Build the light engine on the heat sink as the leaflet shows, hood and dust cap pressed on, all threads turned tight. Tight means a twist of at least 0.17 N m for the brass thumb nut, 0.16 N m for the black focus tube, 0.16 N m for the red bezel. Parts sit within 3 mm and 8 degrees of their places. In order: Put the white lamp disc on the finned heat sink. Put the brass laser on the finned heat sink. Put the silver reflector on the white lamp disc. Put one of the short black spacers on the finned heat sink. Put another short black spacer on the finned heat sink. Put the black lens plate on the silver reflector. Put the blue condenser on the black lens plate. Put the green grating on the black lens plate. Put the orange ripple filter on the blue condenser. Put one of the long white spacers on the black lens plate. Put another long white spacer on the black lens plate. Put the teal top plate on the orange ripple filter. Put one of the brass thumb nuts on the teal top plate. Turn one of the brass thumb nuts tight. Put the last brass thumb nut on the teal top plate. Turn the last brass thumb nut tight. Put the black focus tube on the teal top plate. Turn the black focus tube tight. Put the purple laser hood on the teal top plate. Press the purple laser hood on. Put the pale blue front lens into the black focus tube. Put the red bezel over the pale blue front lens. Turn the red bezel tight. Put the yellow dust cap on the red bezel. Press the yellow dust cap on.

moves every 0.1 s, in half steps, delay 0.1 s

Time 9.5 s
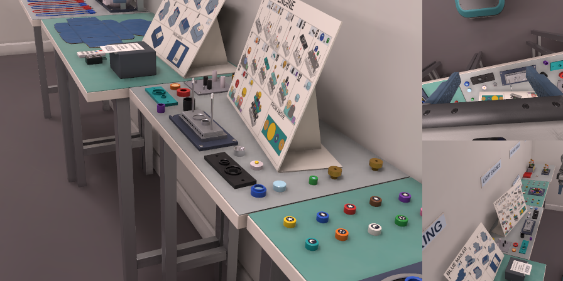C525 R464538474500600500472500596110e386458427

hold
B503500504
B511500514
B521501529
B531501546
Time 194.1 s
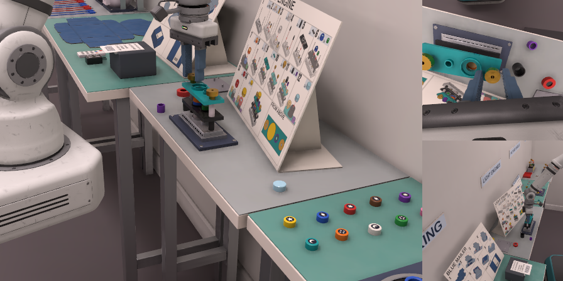C525 R496592530500600500420500560032e451467481

R500500500500390500500
R500498500499388498500
R500498500499388498500
R499500498500388500500
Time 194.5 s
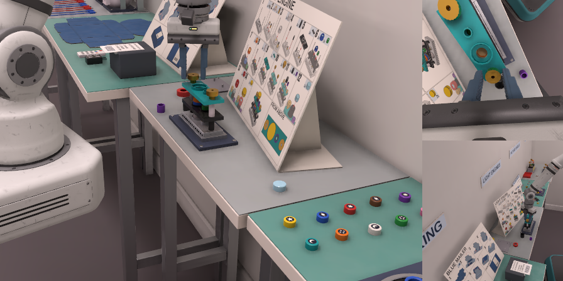C525 R496592530500600500402500481032e451467481

R500500500500388500500
R500500500500390500500
R500500500499390498500
R500500500499388498500
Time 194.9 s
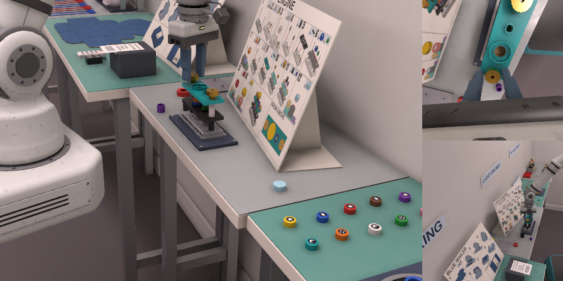C525 R496592530500600500448500414032e451467481

R500498500500388500500
R500498500500388500500
R500500500500390500500
R499500498500392500500
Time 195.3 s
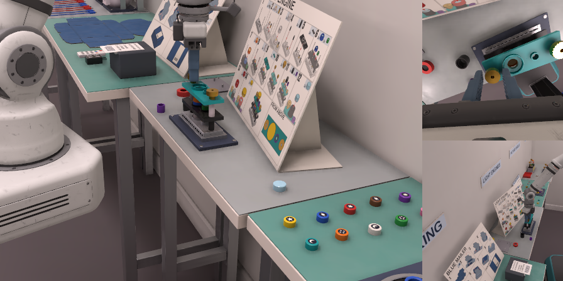C525 R496592530500600500529500404032e451467481

R500500500500426500500
R500500500500470500500
hold
R500500500500500500488
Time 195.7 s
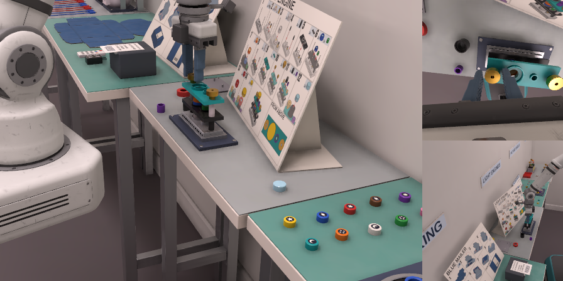C525 R495592530500600500559500419032e451467481

hold
hold
hold
R500498500500504500500
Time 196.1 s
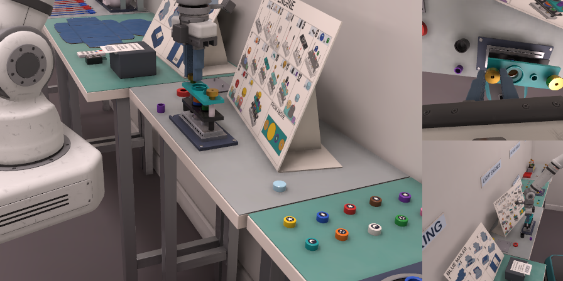C525 R496592530500600500559500419024e451467481

R500500500500538500494
R500500500500582500500
R500500500500606500500
R500500500500610500500
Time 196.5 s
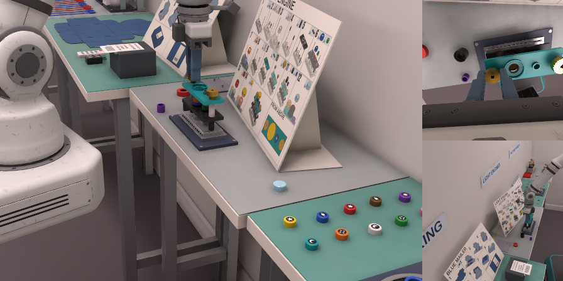C525 R496592530500600500512500401024e451467481

R500500500500610500500
R500500500500612500500
R500500500500612500500
R500500500500610500500
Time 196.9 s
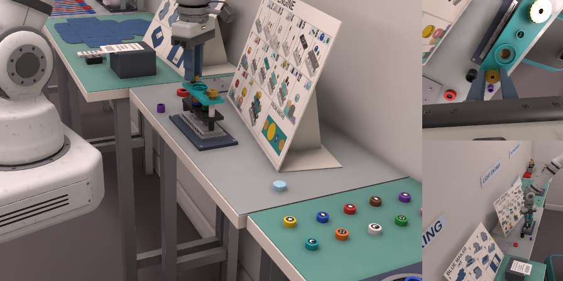C525 R496592530500600500435500424024e451467481

R500500500500610500500
R500500500500612500500
R500500500500612500500
R500500500502612499500
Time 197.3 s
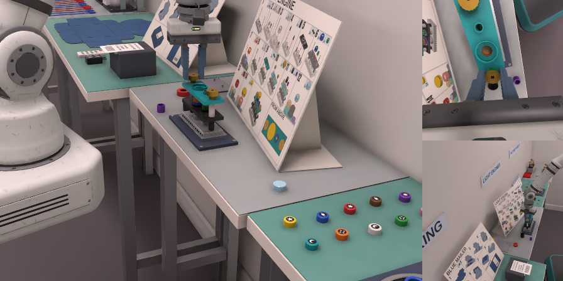C525 R496592530500600500400500497024e451467481

R500500500502612499500
R500500500500612500500
R500500500501610502500
R500500500501610502500
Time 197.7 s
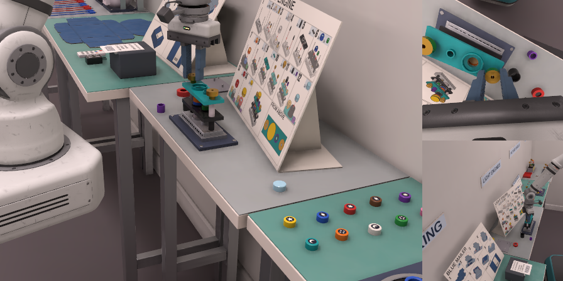C525 R496592530500600500431500572024e451467481

R500500500500612500500
R500500500500612500500
R500500500500612500500
R500500500500612500500
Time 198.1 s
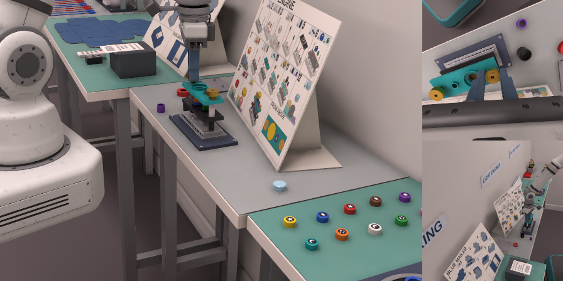C525 R496592530500600500508500600024e451467481

R500500500502612499500
R500500500502610499500
R500500500501610502500
R500500500501612502500
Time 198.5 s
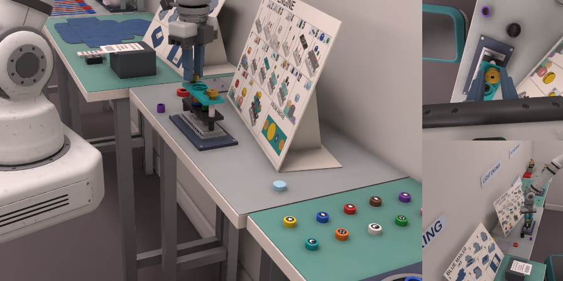C525 R496593530500600500579500562024e451467481

R500500500500612500500
R499500498500612500500
R500500500500612500500
R500500500500608500500
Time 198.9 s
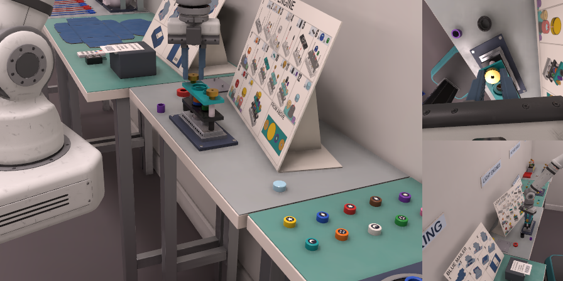C525 R496593530500600500598500482023e451467481

R500500500500574500500
R500500500500530500500
hold
hold
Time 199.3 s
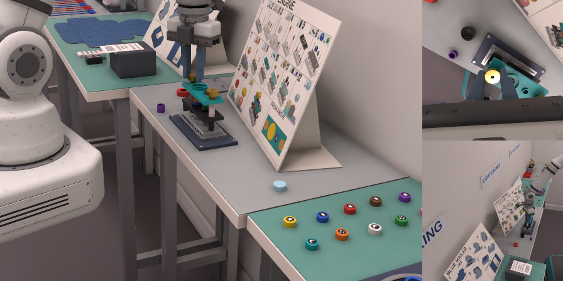C525 R496593530500600500587500451023e451467481

R500500500500500500510
R500500500500500500509
hold
hold
R500500500500482500500
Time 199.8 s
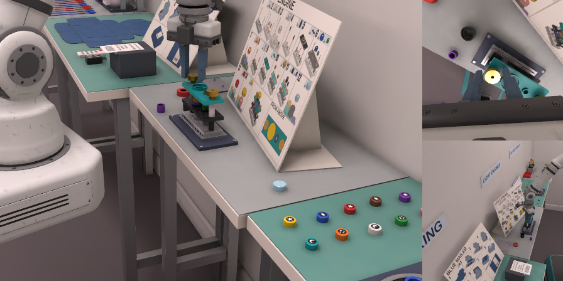C525 R496593530500600500587500451032e451467481

R500500500500440500500
R500498500500406500500
R500498500500394500500
R500500500500392500500
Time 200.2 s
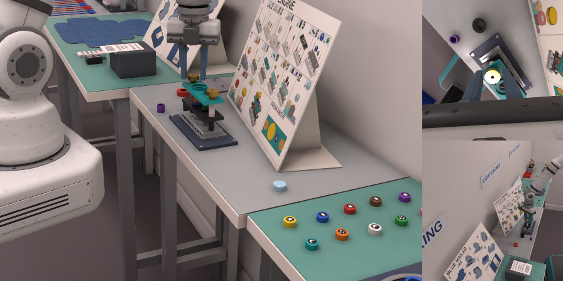C525 R496592530500600500600500509032e451467481

R500500500500392500500
R499500498500392500500
R499498498500392500500
R500498500500390500500
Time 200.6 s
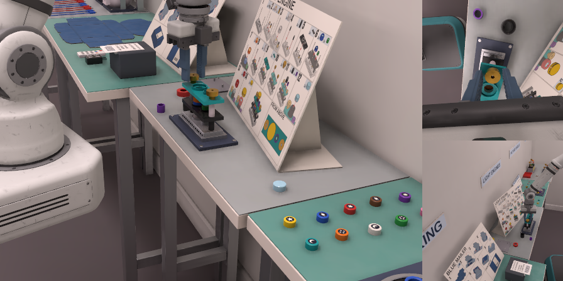C525 R495592530500600500562500578032e451467481

R500500500500390500500
R500500500500392500500
R500500500500392500500
R500500500500392500500
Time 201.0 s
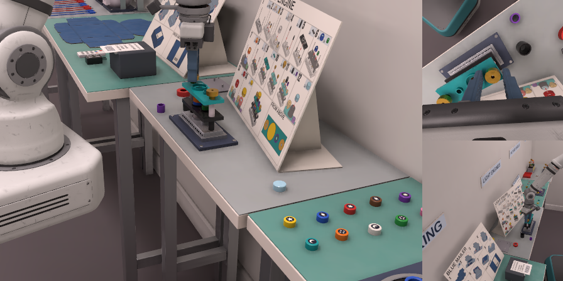C525 R495592530500600500485500599032e451467481

R500500500499392498500
R500500500499408498500
R500500500500450500500
R500500500500484500500
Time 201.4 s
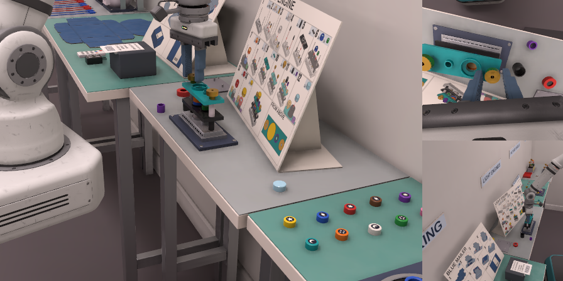C525 R495593530500600500430500572032e451467481

hold
R500498500500500500482
hold
hold
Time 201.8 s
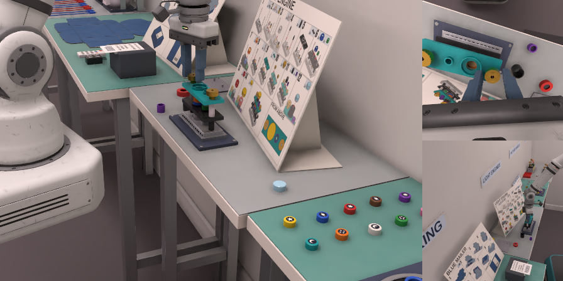C525 R496592530500600500429500571025e451467481

hold
R500500500500516500500
R500500500500552500500
R500500500500584500500
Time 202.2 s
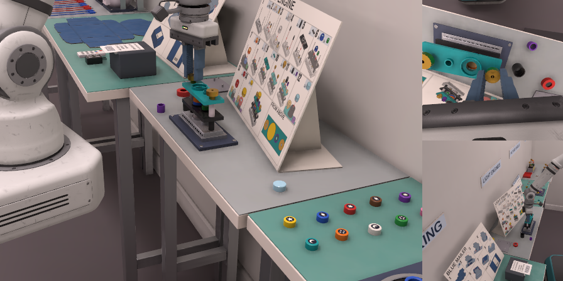C525 R496592530500600500443500582024e451467481

R500502500500596500500
R500502500500596500500
R500502500501596502500
R500502500501596502500
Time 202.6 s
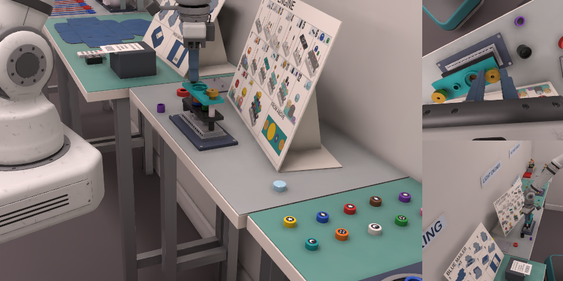C525 R496592530500600500511500599024e451467481

R500502500500596500500
R500502500502588499500
R500502500502566499500
R500502500500550500500
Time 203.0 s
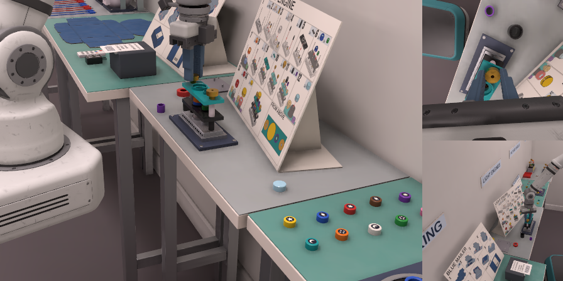C525 R496592530500600500567500574024e451467481

R500502500500544500500
R500502500500542500500
R500502500500542500500
R500502500500542500500
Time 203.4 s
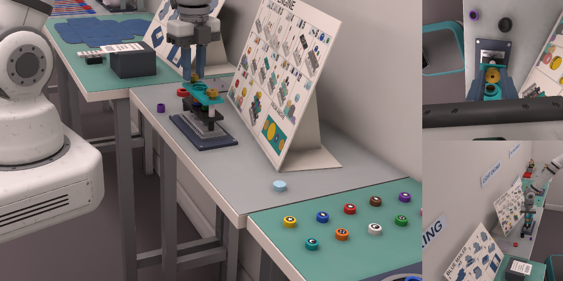C525 R496592530500600500587500549024e451467481

R500500500500542500500
R500500500500536500500
hold
R500500500500504500500
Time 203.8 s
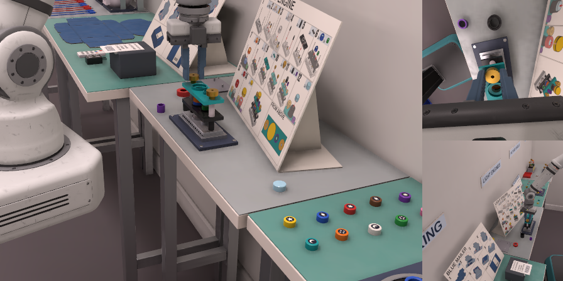C525 R496593530500600500596500527023e451467481

hold
hold
R500500500500538500500
R500500500502572499500
R500500500502554499500
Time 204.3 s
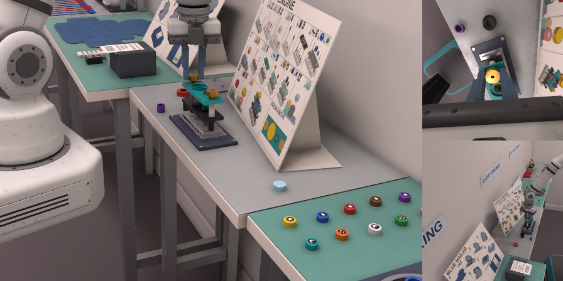C525 R496593530500600500600500501023e451467481

R500500500500520500500
hold
hold
R500500500500502500511
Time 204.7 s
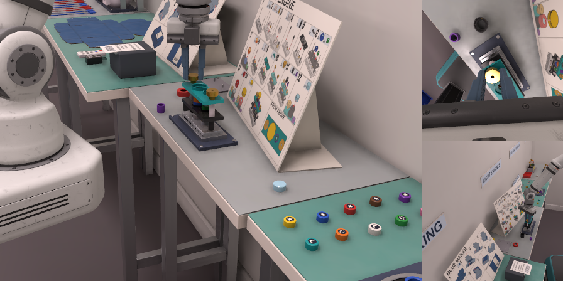C525 R496593530500600500600500493023e451467481

hold
hold
hold
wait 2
R498488501500496500500
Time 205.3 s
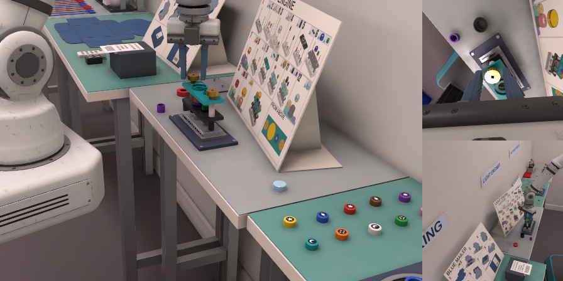C525 R496593530500600500600500492034e451467481

R499478506500492500500
R496482515500480500500
R496494527500466500500
R494510538501450502500
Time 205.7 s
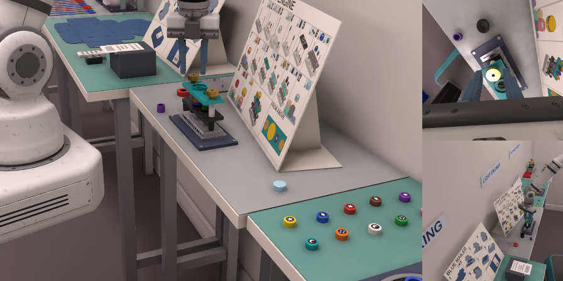C525 R495589532500600500600500504034e450467481

R491524544501438502508
R490538546500430500500
R492546546500428500500
R495550542500434500500
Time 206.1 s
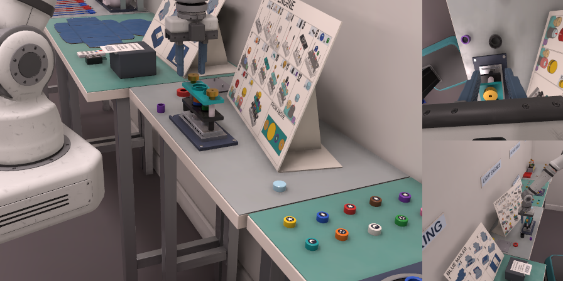C525 R493596542500600500587500549042e453472491

R496550537502440499500
R495546525502456499500
R496538515500474500500
R500526507500488500500
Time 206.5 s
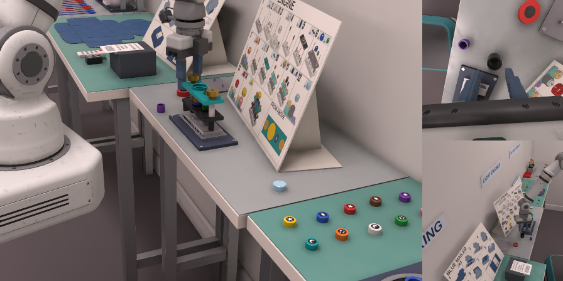C525 R492606549500600500562500578042e457478499

R501514502
hold
hold
hold
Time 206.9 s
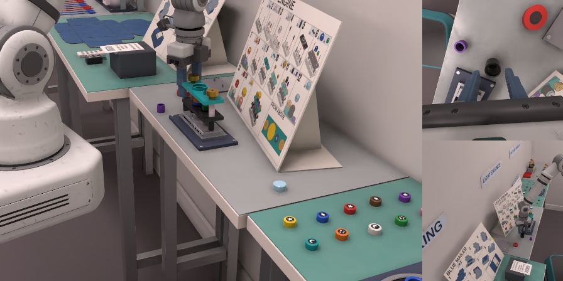C525 R492609549500600500559500581042e457479500

R500512500
R500524500
R500526500
R500518500
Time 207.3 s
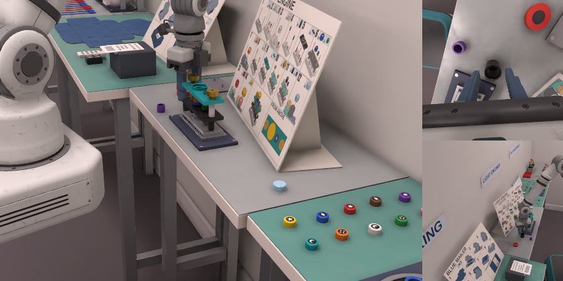C525 R493613549500600500559500580042e459480502

R500510500
hold
hold
R500498500500500500483
hold
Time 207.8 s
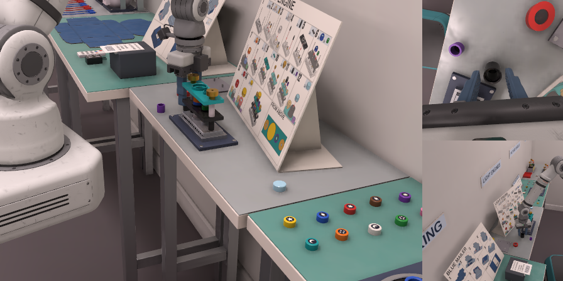C525 R493614549500600500559500580042e459481503

hold
hold
hold
hold
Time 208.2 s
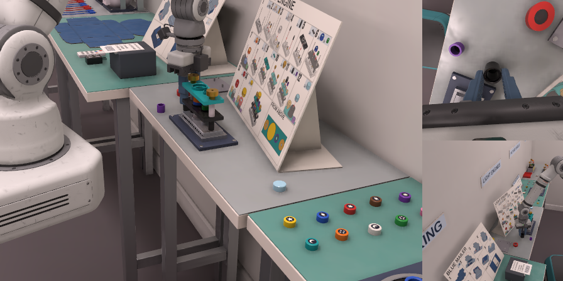C525 R493614549500600500559500580029e459481503

R499500498500500500494
hold
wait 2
R500482500500496500500
R503462498500490500500
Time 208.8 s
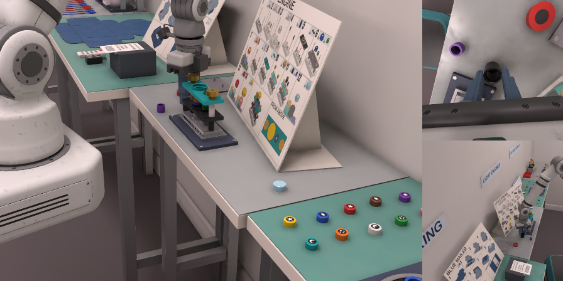C525 R493613549500600500558500581029e459480502

R508440490500478500500
R512428485500464500500
R517416479499450498500
R519412475499440498500
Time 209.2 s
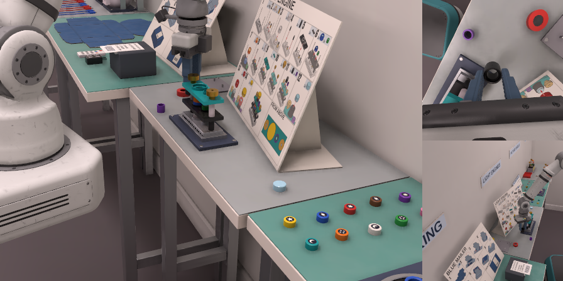C525 R495598546500600500536500593029e454473493

R518416466500438500500
R517428457498438501500
R512448446497440499500
R509470438500442500500
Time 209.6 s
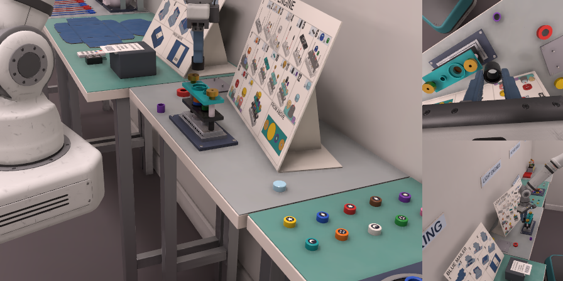C525 R499582537500600500490500600029e449467481

R505492432500444500500
R504510430498448501500
R502524446498462501500
R501528466498476501500
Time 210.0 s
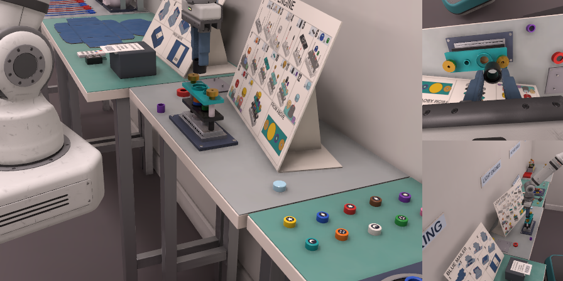C525 R499583523499600500455499589029e448464474

R500522486
R499514496500496500500
hold
hold
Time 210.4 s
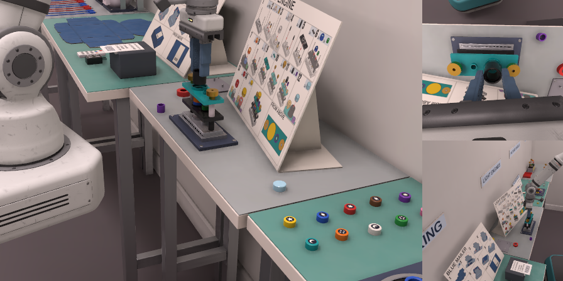C525 R499587521499600500450500587029e449465474

hold
R500502500
R500506500
R500508500
R500508500
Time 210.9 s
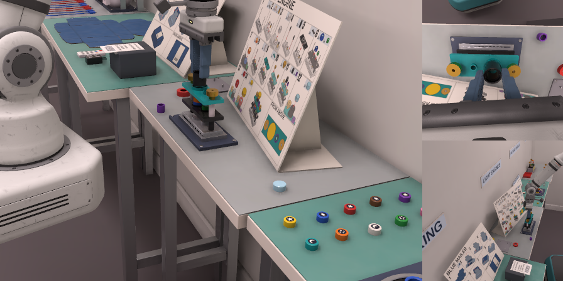C525 R499588521499600500450500587029e450465475

R500508500
R500508500
hold
R500500500
hold
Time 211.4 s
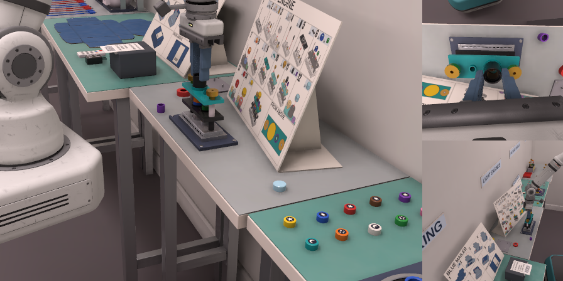C525 R499589521499600500450500587029e450465475

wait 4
R500500500500542500500
R500500500500586500500
R500500500500602500500
R499500498500602500500
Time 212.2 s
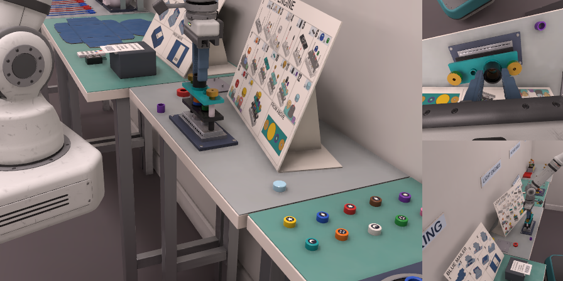C525 R499589521499600500489500599029e450465475

R499500498500602500500
R499500498500602500500
R499500498500602500500
R499500498500598500500
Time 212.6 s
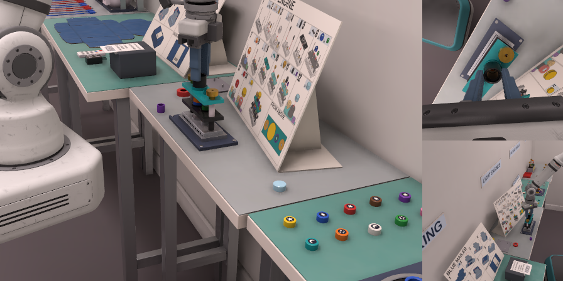C525 R499589521500600500561500579029e450465475

R499500498500574500500
R500500500500548500500
R500500500500536500500
R500500500500534500500
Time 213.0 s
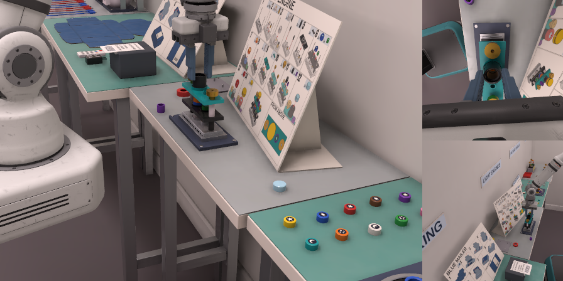C525 R499589521500600500591500540029e450465475

R499500498500534500500
R499500498500540500500
R500500500502562499500
R500500500500588500500
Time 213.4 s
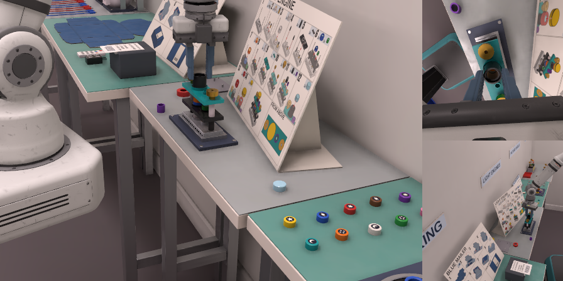C525 R499589521500600500599500511029e450465475

R500500500501600502500
R497500499500594500500
R497500499500560500500
hold
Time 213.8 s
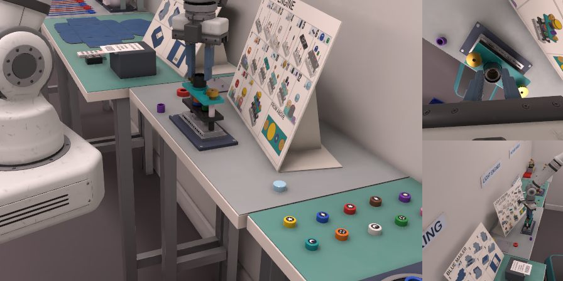C525 R499589521501600500585500447029e449465475

R500500500
hold
R500500500500500500510
R500500500500500500508
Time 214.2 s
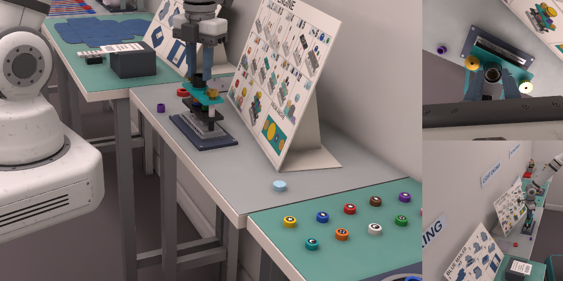C525 R499589521500600500582500443029e450465475

hold
hold
R500500500500494500500
R500500500500454500500
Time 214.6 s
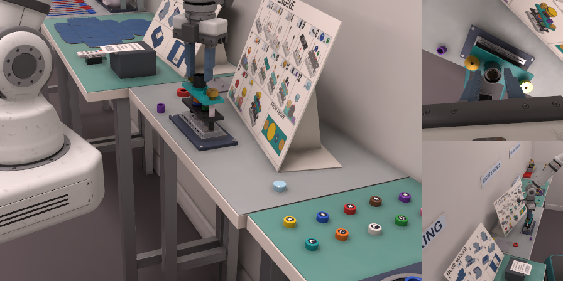C525 R499589521500600500583500444037e450465475

R500500500500412500500
R500500500500392500500
R500500500500388500500
R500498500500388500500
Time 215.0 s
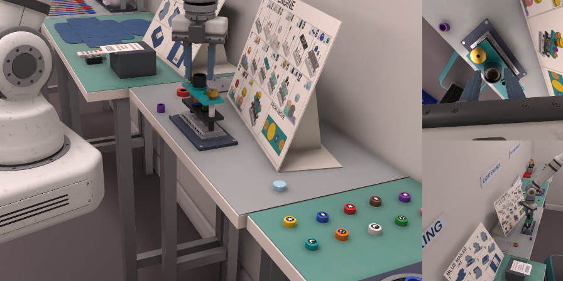C525 R499589521500600500600500505037e450465475

R500498500500390500500
R500500500500390500500
R500500500500388500500
R500500500500388500500
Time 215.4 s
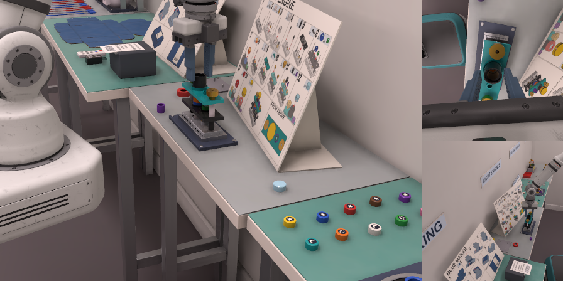C525 R499589521500600500564500577037e450465475

R499500498500388500500
R500500500500388500500
R500498500500390500500
R500498500499390498500
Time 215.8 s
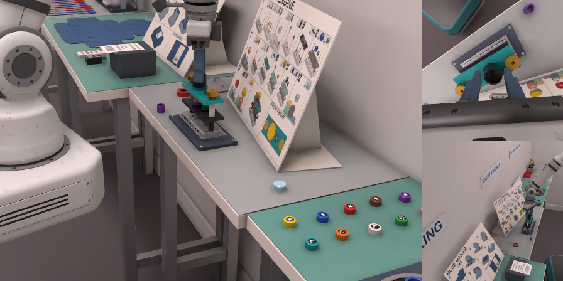C525 R499589521499600500485500599037e450465475

R500500500499388498500
R500500500500388500500
R500500500500388500500
R500500500500388500500
